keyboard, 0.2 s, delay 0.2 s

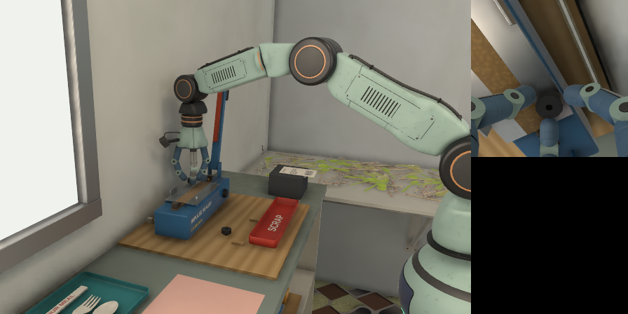R -115 350 1044, -1 100 1, -21 -1 98, 30, tips 0 -23 146, 20 12 147, -19 11 146. Base. Camera 456, 1 27 96, 100 -3 0

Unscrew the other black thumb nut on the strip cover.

> q14 x11 thumb 0 3 0 index -2 -1 0 middle -2 2 0
